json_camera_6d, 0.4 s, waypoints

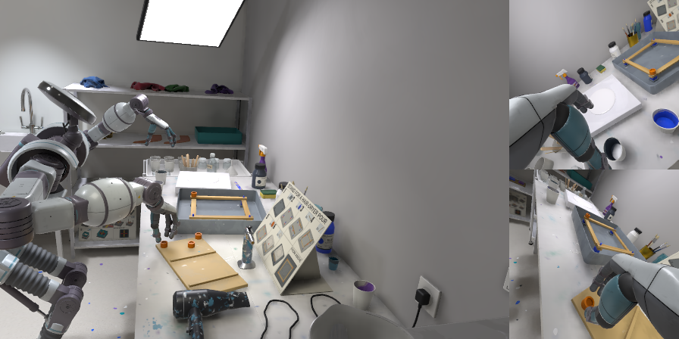R -356 258 1555, -7 96 27, 49 -20 85, 34, tips 22 31 153, 30 85 155, 6 86 155. L -535 -146 2246, -7 96 28, -99 -4 -13, 119, tips 21 14 152, 30 -130 154, 6 -130 154. Base. Camera 1560, 8 -96 -27
{"right": {"position": [-0.356, 0.258, 1.555], "rotation": [-0.869, -0.189, 0.458, 0.490, -0.203, 0.848], "gripper": 0.034, "thumb": [0.022, 0.031, 0.153], "index": [0.030, 0.085, 0.155], "middle": [0.006, 0.086, 0.155]}, "left": {"position": [-0.535, -0.146, 2.246], "rotation": [0.115, 0.285, -0.951, -0.991, -0.039, -0.132], "gripper": 0.119, "thumb": [0.021, 0.014, 0.152], "index": [0.030, -0.130, 0.154], "middle": [0.006, -0.130, 0.154]}, "base": [0.000, 0.000, 0.000]}

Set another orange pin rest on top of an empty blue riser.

{"right": {"position": [-0.359, 0.281, 1.563], "rotation": [-0.868, -0.196, 0.455, 0.490, -0.201, 0.848], "gripper": 0.034, "thumb": [0.022, 0.031, 0.153], "index": [0.030, 0.085, 0.155], "middle": [0.006, 0.085, 0.155]}, "left": {"position": [-0.536, -0.146, 2.245], "rotation": [0.115, 0.286, -0.951, -0.991, -0.039, -0.131], "gripper": 0.119, "thumb": [0.021, 0.013, 0.152], "index": [0.030, -0.130, 0.154], "middle": [0.006, -0.130, 0.154]}, "base": [0.000, 0.000, 0.000]}
